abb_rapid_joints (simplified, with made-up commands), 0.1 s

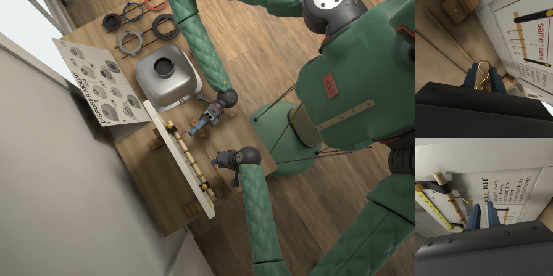R joints 66 55 -125 131 -66 -79 19, 563 -161 193, 93 34 13, 17 -10 -98, 17. L joints 81 29 -121 132 27 -73 -13, 526 -8 113, 47 -19 -86, 60 -65 47, 28. Torso joints 783. Base. Camera 586 43 1261, -6 -15 -99, -90 44 -1
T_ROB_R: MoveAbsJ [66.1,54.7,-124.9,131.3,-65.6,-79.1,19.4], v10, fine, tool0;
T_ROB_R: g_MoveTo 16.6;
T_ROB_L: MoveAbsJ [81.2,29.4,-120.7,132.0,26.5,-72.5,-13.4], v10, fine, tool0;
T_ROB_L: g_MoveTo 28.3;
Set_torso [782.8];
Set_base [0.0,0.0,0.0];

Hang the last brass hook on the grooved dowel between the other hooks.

T_ROB_R: MoveAbsJ [66.1,54.9,-125.1,131.6,-65.9,-79.3,19.3], v20, fine, tool0;
T_ROB_L: MoveAbsJ [81.2,29.2,-120.6,132.4,26.4,-73.1,-13.1], v30, fine, tool0;
T_ROB_L: g_MoveTo 0.0;
Set_base [-13.7,-6.6,0.4];
